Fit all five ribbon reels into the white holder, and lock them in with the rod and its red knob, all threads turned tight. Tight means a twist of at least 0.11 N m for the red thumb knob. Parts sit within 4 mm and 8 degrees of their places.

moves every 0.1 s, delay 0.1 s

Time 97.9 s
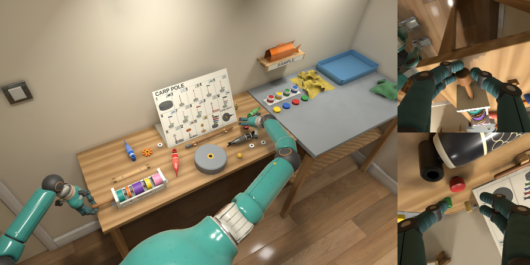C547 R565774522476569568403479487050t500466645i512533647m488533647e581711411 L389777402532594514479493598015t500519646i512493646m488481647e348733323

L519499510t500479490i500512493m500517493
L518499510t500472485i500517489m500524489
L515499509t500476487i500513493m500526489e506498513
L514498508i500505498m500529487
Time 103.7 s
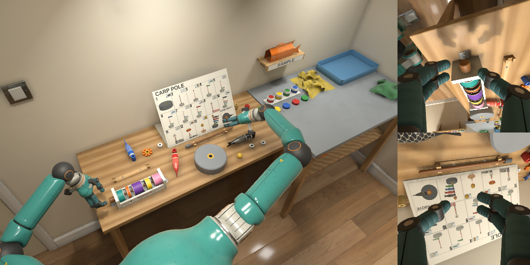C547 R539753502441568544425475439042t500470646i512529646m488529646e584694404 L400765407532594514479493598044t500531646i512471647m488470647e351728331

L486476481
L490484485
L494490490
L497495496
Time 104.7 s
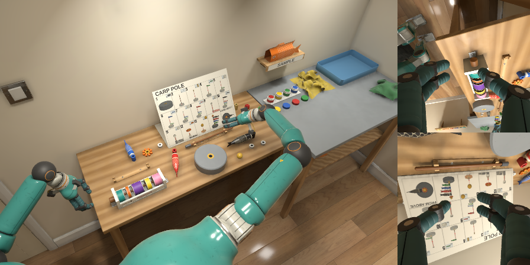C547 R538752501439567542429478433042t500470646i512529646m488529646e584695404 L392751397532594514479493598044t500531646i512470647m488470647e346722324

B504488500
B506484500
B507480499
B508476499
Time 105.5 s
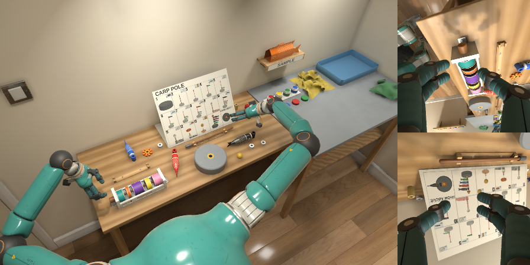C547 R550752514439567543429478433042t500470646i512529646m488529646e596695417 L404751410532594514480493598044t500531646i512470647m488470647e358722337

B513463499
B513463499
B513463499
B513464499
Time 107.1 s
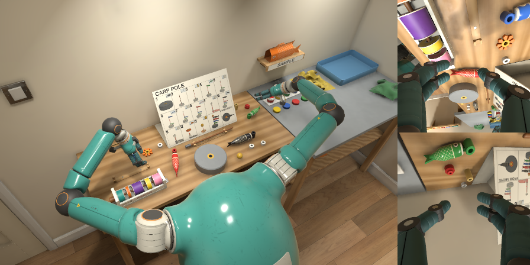C547 R584753551439567543429478433042t500470646i512529646m488529646e629695454 L437751448532594513480493598044t500531646i512470647m488470647e391722375

hold
hold
R499503504 L495501494
R496506507 L488503487
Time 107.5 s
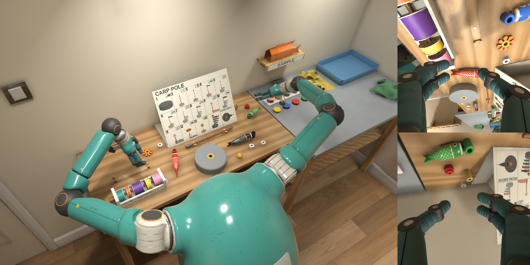C547 R584752551439567543429478433042t500470646i512529646m488529646e629695454 L437751448532594513480493598044t500531646i512470647m488470647e390722375

R494509509 L480506478
R494512512 L474507472
R493516514 L468508466
R493518514 L466509463
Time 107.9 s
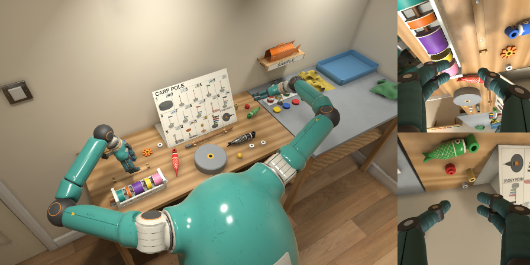C547 R581756555439567543429478433042t500470646i512529646m488529646e627702457 L429753439532594514480492598044t500531646i512470647m488470647e387721364

R492520514 L466510462
R492521514500500500500 L466511462
R493520512 L466511464e500478453
R495518510 L468512466499500501500
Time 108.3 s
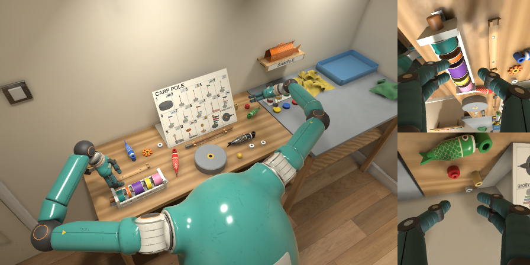C547 R578765561439567542429478433042t500470646i512529646m488529646e622713463 L414758423532594514480492598044t500531646i512470647m488470647e384717342

R496516508 L473513470
R497512508500500500500 L479513477
R497511506 L488514487
R498507504 L496513496
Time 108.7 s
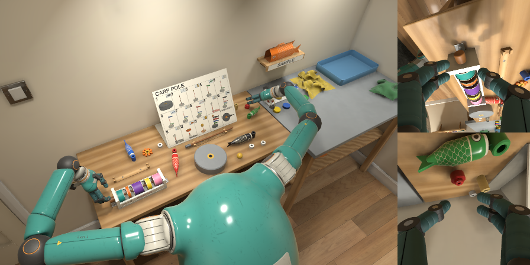C547 R576771565439567542429478433042t500470646i512529646m488529646e617719466 L402763410531594514480492598044t500531646i512470647m488470647e386707327

R499504502 L500508500
hold
hold
L500500500
hold
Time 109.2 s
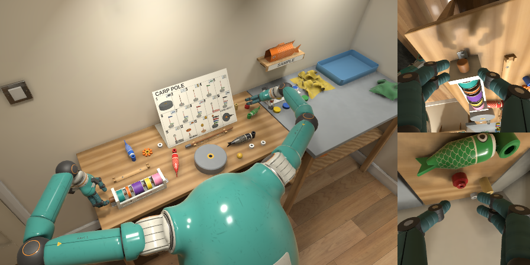C547 R575773566439567542429478433042t500470646i512529646m488529646e616721468 L401767409531594513480493598044t500531646i512470647m488470647e386708326

hold
R497512502
R494523504
R494524504e487512507
R497516503
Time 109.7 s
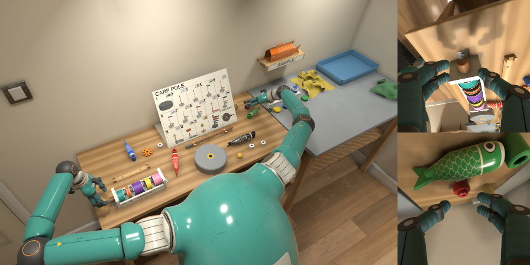C547 R573780567439567542430478433042t500470646i512529646m488529646e613724469 L401767409531594513480493598044t500531646i512470647m488470647e386708326

R499512501
R500510499
R501505500
hold
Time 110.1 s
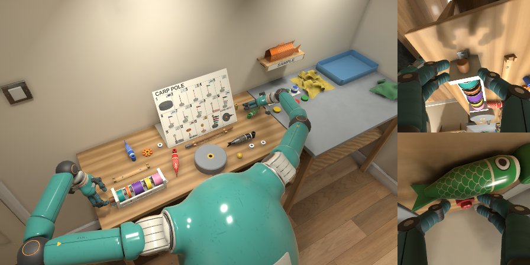C547 R573784567439567542429478433041t500471645i512529646m488529646e610727470 L401767409531594513480493598044t500531646i512470647m488470647e386708326

hold
R499503499t500504500i500496500m500496500 L502506501501499500500
R499503498i500490500m500495500 L504512502
Rt500505500i500495500 L505515503
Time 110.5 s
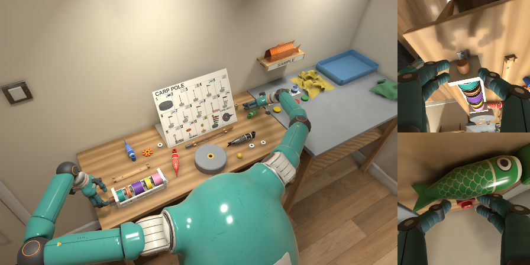C547 R573784567439567543429479433037t500472645i512527646m488527646e610727470 L402768409531594514479492598044t500531646i512470647m488470647e386708326

R499503499t500504500i500495500m500495500 L504514503500500499500
Rt500504500i500497500m500495500 L503511502
Rt500504500m500495500 L502508502
Rt500503499i500498499m500498499 L501507501
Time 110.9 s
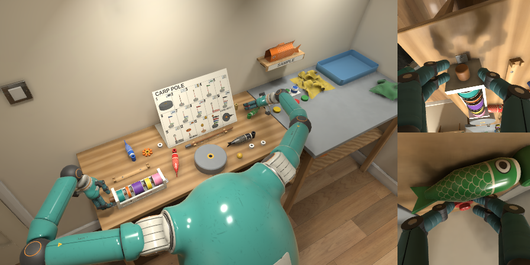C547 R573784567439567543429479433027t500477645i512521646m488521646e611727469 L403774410532594514479492598044t500531646i512470647m488470647e385712327

Rt500507498i500494498m500496498 L501506501
Rt500511496i500490497m500493497 L500504500
hold
Rt500510497i500489497m500494499 L500500500
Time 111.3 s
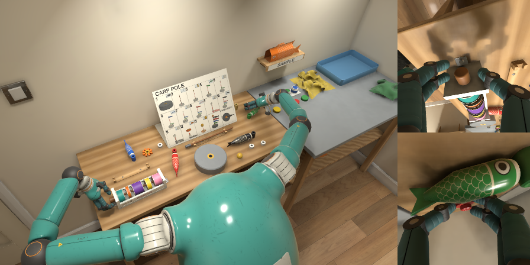C547 R573785567439567542429478433021t500480644i512520646m488517645e611727469 L403776410532594515479492597044t500531646i512470647m488470647e385714327

Rm500495499
R500500500t500510497i500489497 Lt500495500i500504500m500505500
R500493500 Lt500494500i500505500m500506500
R500484499500498498500i500488497 L500500501t500494500i500505500m500506500
R500475498499495494500t500506498i500492498m500498500 L501500501t500494500i500505500m500506500
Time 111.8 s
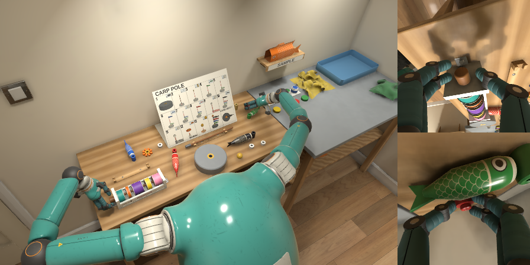C547 R573783567439567542430478432020t500481644i512520646m488516645e611727469 L403776410532594514479492598036t500527646i512474647m488474647e385714327

R502472496498492490500 Lt500494500i500505500m500506500
R503474493497490487500t500505499m500499500 L501501500t500494500i500505500m500506500
R505478490496489486500i500493498 Lt500494500i500505500m500506500
R506481487496489486500t500504499 L501500501t500494500i500505500m500500499
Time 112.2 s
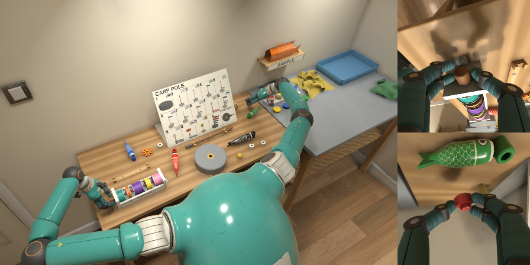C547 R574772564446577532436487424021t500480645i512520647m488517646e611719471 L404776411532594514479492598023t500520646i512479647m488480647e385714328

R507483485496489486500i500494498m500499500 Lt500494500i500505500
R507485483496489485500t500503499m500500499 Lt500497500i500505500
R508487481496489485500i500495499m500501500 Lt500500499i500505500m500501500
R508491480496489486500 Li500505500m500501500
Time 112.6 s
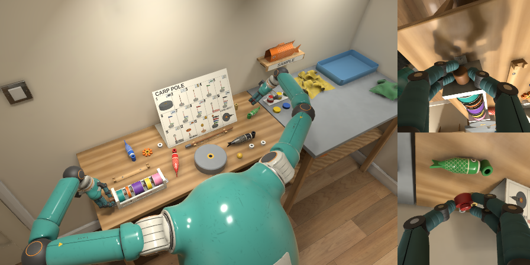C547 R577765557460589520447495415022t500479645i512520647m488517645e610711472 L404776411532594514479492598016t500515646i512485647m488478647e385714328

R509493480496489486500 Li500505500
R509494480496489486500t500502500i500496499e504485496 Li500505500
R509495479496489486500e504486497 Li500505500
R509496478496489486500 Li500505500
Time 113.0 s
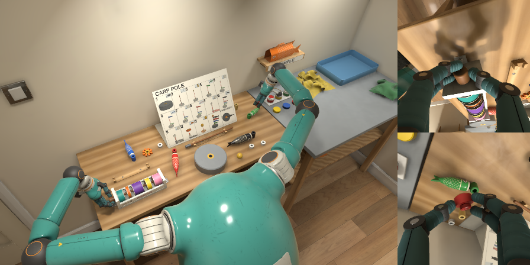C547 R582762548477597509462500408023t500479645i512520647m488518645e612705470 L404776411532594515479492598014t500516645i512491647m488478647e385714328

R509498479496489486500t500503499 L501500500t500496499i500503499m500505499
R509498479496489485500 Lt500485494i500510495m500513496
R508499478496489485500 Lt500477488i500516490m500520492
R508499478496489486500 Lt500479489i500514492
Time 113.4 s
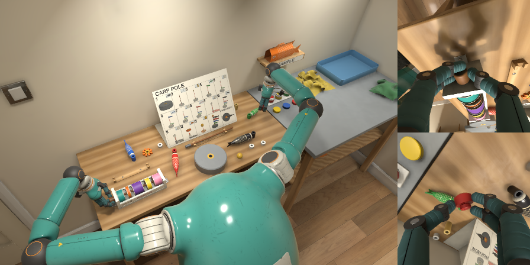C547 R586761539498600502478502402022t500479646i512520647m488518645e615701468 L404776411532594515479492597007t500513644i512497645m488479647e385714328

R508500478496489486500 Lt500479489i500508496m500523491
R508501478496489486500 Lt500478488i500508496m500524490
R507502478496489486500 Lt500477488i500508496m500525490
R506507479496489486500
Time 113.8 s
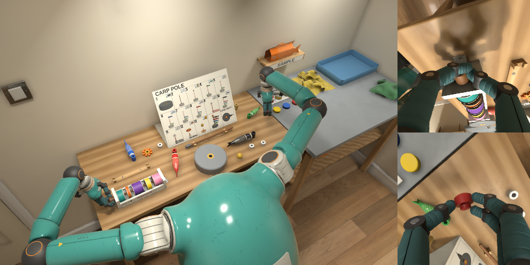C547 R590761529519598498495499400022t500479645i512520647m488518645e617699466 L404776411532594515479492598002t500511644i512505641m488479647e385714328

R504511482496489485500
R500517487496489485500
R497522492496489486500
R497525495496490486500
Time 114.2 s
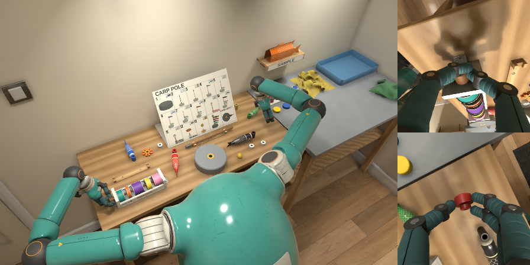C547 R591767522541591498511493401022t500479645i512520647m488518645e617700466 L404776411532594515479492598002t500511644i512505641m488479647e385714328

R498524497496490487500
R498520499497492490500
R499515500499495493500
R500508500
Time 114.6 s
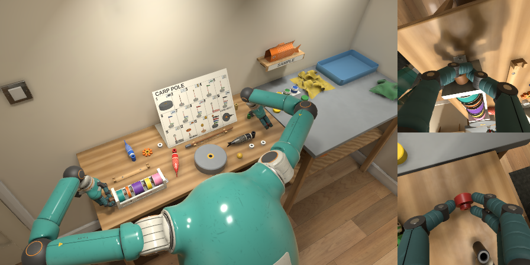C547 R591776521556583501522486404022t500479645i512520647m488518645e612707471 L404776411532594515479492598002t500511644i512505641m488479647e385714328

hold
hold
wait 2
R500508500
R501515500
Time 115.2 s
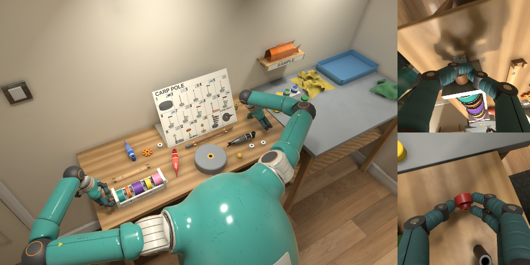C547 R591777521557582501523485404022t500479645i512520647m488518645e611708471 L404776411532594515479492598002t500511644i512505641m488479647e385714328

R501516500
R500512500 Lt500478488m500526489
R499508499
R500506500
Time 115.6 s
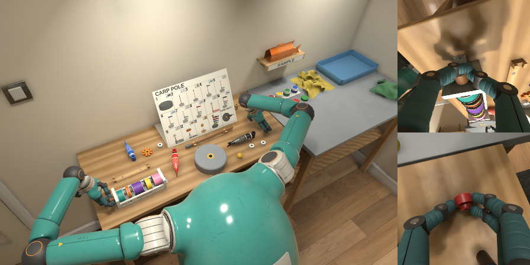C547 R591783521557582501523485404022t500479645i512520647m488518645e610711472 L404776411532594515479492598002t500511644i512505641m488479647e385714328

R500505500e497499502
R501504500i500494498
R501504500t500503499i500492498m500498500
R501505500t500505499i500491498m500497500
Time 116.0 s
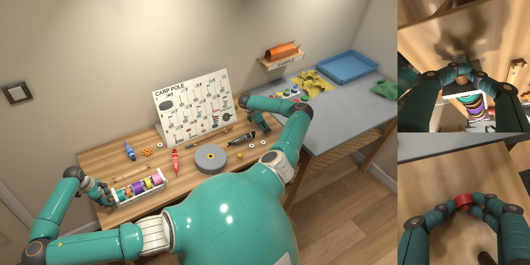C547 R591784521557582501523486404022t500480645i512521647m488518645e609711472 L404776411532594515479492597002t500511644i512505641m488479647e385714328

Rt500507498i500490497m500496499
Rt500508498i500489497m500495499
Rt500507498
Ri500490497
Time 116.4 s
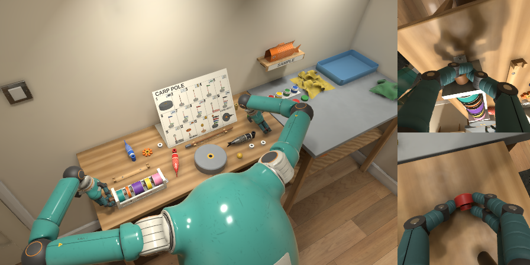C547 R591784521557582501523486404022t500480645i512520647m488518645e609711472 L404776411532594515479492597002t500511644i512505641m488479647e385714328

Rt500505499i500493498m500497500
R501503500t500502500i500498500m500499500
R501501500t500499500i500501500m500501500
Rt500498500i500502500m500502500
Rt500496500i500503500m500504500
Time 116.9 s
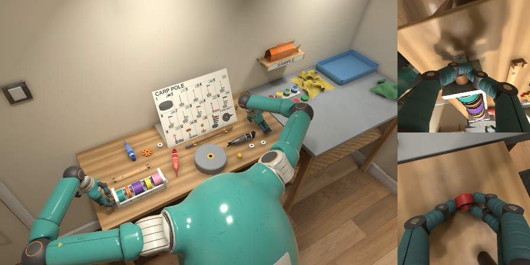C547 R591784521557582501523485404023t500480645i512522647m488518645e609711472 L404776411532594515479492597002t500511644i512505641m488479647e385714328

R501500499t500495500i500503499m500505500
R500498500t500487501i500508500m500513501
R500494500t500486501i500507500m500510501
R500489500499500501500i500505500
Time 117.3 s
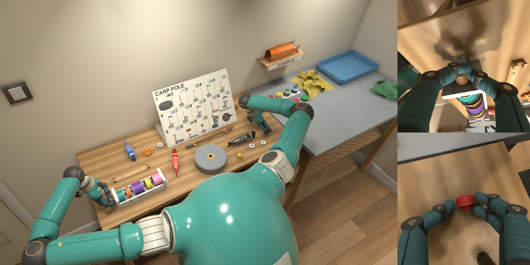C547 R591784521557582501523485404033t500475645i512526647m488524646e609710472 L404776411532594515479492598002t500511644i512505641m488479647e385714328

R503487500499500507500t500498500
R505489501499500513500
R507490501499501516500t500502500
R506491501499501517500
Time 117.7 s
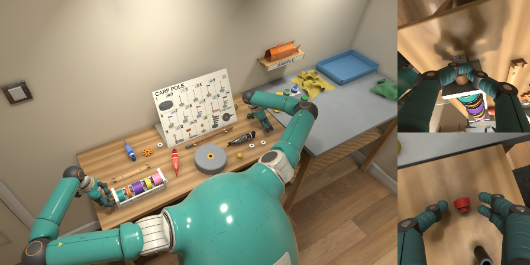C547 R592779521549587500524487404047t500466646i512531647m488530646e613706470 L404776411532594515479492598002t500511644i512505641m488479647e385714328

R506491501500500517500
R506492501500500517500
R505492501499500517500
R505493501499501517500
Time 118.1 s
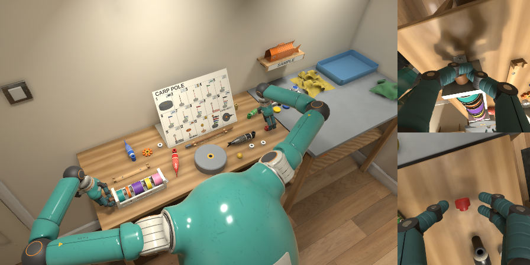C547 R594776522525597499526492404046t500467646i512531647m488530646e621700463 L404776411532594515479492598002t500511644i512505641m488479647e385714328

R504495501499501516500
R504496501499500516500 Lt500479489m500527488
R503498500499500512500
R501499500500500508500
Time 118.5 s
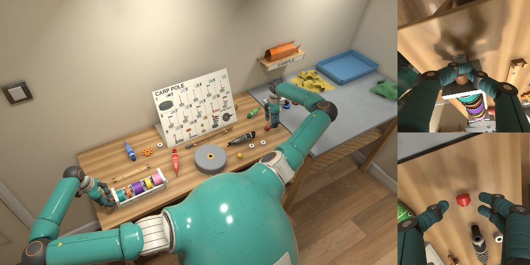C547 R595774522501600497527496404046t500467646i512531647m488530646e625696458 L404776411532594515479492598002t500511644i512505641m488479647e385714328

R500500500500500506500
R499500501500500505500e502503499
R500500500500500505500e504509499
R501499499499502505500e505509497
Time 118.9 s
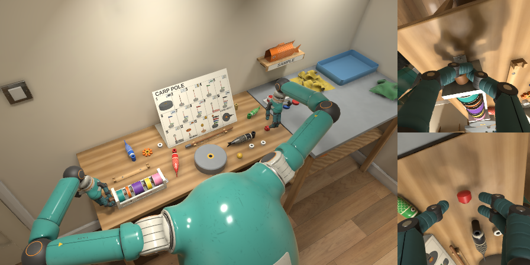C547 R595773523491600497527499404046t500467646i512531647m488530646e626695457 L404776411532594515479492598002t500511644i512506641m488479647e385714328

R502499499498514503500
R500499500496528500500
R500500500494540498500
R500500500493548498500
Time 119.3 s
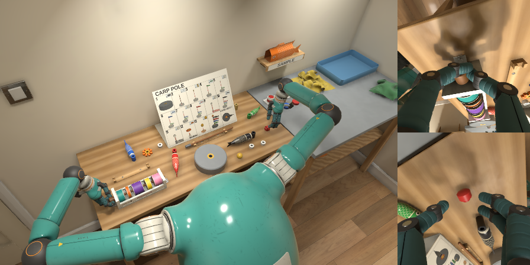C547 R595773522486599496506497400046t500468646i512531647m488530646e628697456 L404776411532594515479492598002t500511644i512506641m488479647e385714328

R501500500493551498500
R500500500493552498500
R500500500493552498500
R500500500493552498500
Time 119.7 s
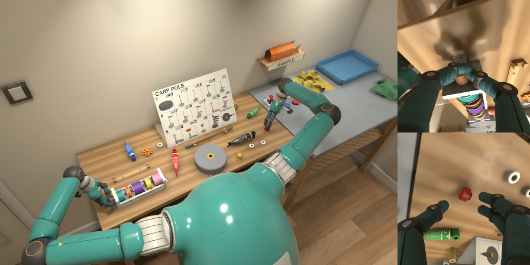C547 R595773522486599496437488423046t500468646i512531647m488530646e628697456 L404776411532594515479492598002t500511644i512506641m488479647e385714328

R500500500493552498500
R500500500493552498500
R501500500492552498500
R501500499492552498500
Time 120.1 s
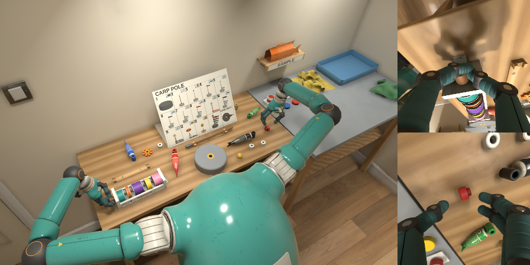C547 R595773523486599496401486491046t500468646i512531647m488530646e628697456 L404776411532594515479492598002t500511644i512506641m488479647e385714328

R500500499493552498500
R500500500493552498500
R500500500493552498500
R500501500493550498500
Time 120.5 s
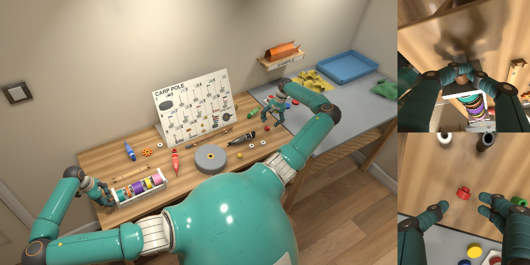C547 R595773522486599496423492564046t500468646i512531647m488530646e627697456 L404776411532594515479492598002t500511644i512506641m488479647e385714328

R500500500494543499500
R500500500495534499500
R501500500497519499500
R500500499
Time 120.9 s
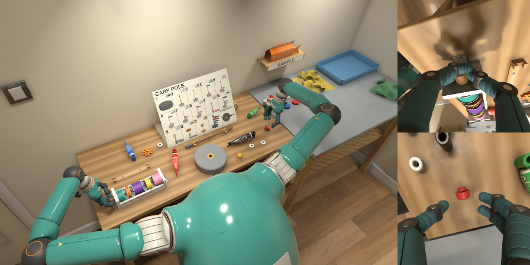C547 R595773523486599496477501597046t500468646i512531647m488530646e627697456 L404776411532594515479492598002t500511644i512506641m488479647e385714328

hold
hold
hold
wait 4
R499511499501501500500
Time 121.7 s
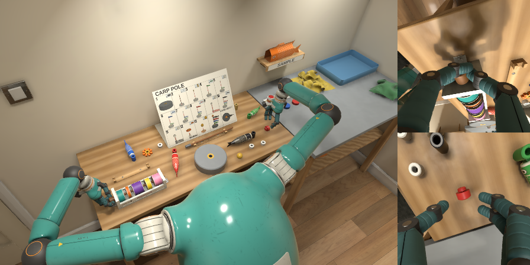C547 R595773522486599496482502598046t500468646i512531647m488530646e627697456 L404776411532594515479492598002t500511644i512506641m488479647e385714328

R498522499501502500500
R499523499501502500500
R500517500
R500511499
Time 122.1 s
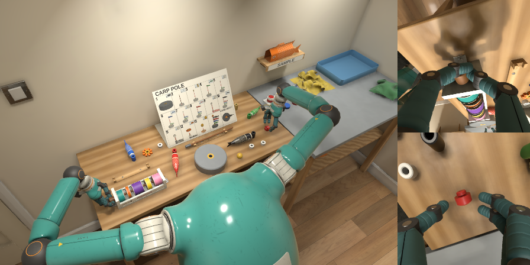C547 R595780522486599497484501599046t500468646i512531647m488530646e628700456 L404776411532594515479492598002t500511644i512506641m488479647e385714328

R500507500
R500503500
hold
Lt500479490i500507496m500528487
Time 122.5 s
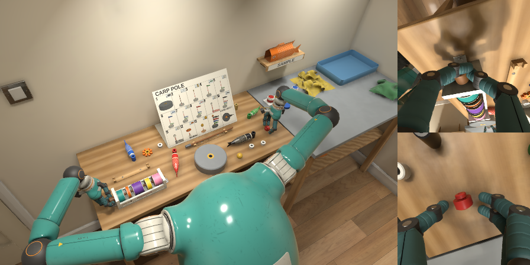C547 R595784522486599497484501599046t500468646i512531647m488530646e628701457 L404776411532594515479492598002t500511644i512506641m488479647e385714328

hold
Rt500504500i500495500m500496501
Rt500512500i500487500m500489501
Rt500512500m500488500
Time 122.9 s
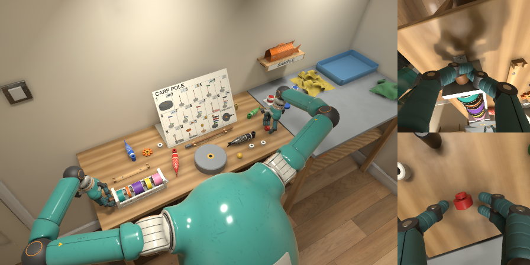C547 R595784522486599497484500599045t500468646i512530647m488530647e628701457 L404776411532594515479492598002t500512644i512506641m488480646e385714328

Rt500503499i500498499m500498499
Rt500507498i500494498m500494498
Rt500514495i500488496m500489496
Rt500521492i500483495m500483495
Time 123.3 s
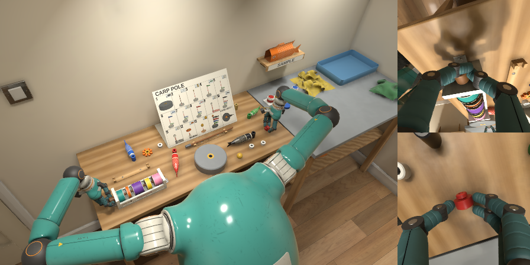C547 R595784522486599497484500599026t500478645i512521646m488521646e628701457 L404776411532594515479492598002t500512644i512506641m488480646e385714328

Ri500482494
Ri500479492m500492497
Rt500515494i500475491m500496499
R501500499
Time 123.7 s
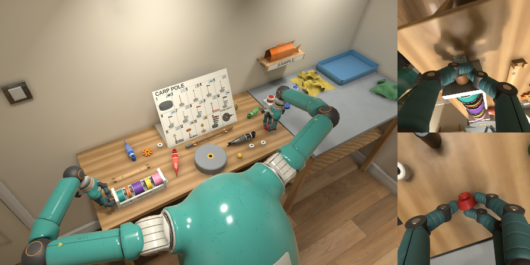C547 R595784522486599497484500599013t500484643i512523647m488506642e628701457 L404776411532594515479492598002t500512644i512506641m488480646e385714328

Rm500498500
R500499500t500514495i500476491m500499500
R499491500t500513495i500479493m500501500
R498482499t500512496i500481494
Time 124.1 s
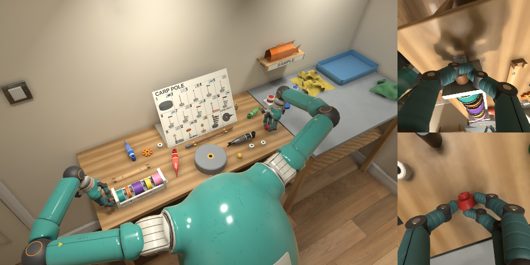C547 R595783522486599497484500599013t500484644i512523647m488506642e628701457 L404776411532594515479492597002t500512644i512506641m488480646e385714328

R492472494501500501500t500510496i500482494m500502501
R484467489502500502500t500509497
R474470482503500502500t500508497i500483494m500502501
R464476477503499502500
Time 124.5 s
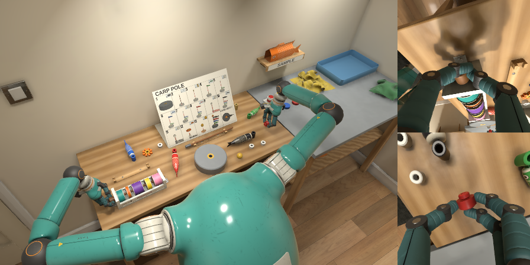C547 R591773519485599499484499599014t500484644i512523648m488507643e628693454 L404776411532594515479492598002t500512644i512506641m488480646e385714328

R458482473503499502500t500507498m500502501
R457487472503500502500i500483494
R456491472503500502500i500482494
R455494472503499502500t500507497i500484495
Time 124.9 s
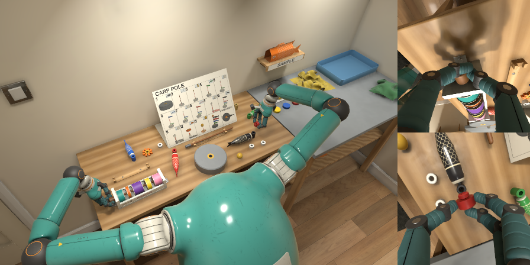C547 R574764508482598504484493598016t500483645i512522647m488509644e628684449 L404776411532594515479492598002t500512644i512506641m488480646e385714328

R454496471504499503500i500486495m500501500
R454497471504500503500t500507497i500487496
R455498471503500503500i500486495
R455500472503500502500t500510497i500484495m500499500e493529521
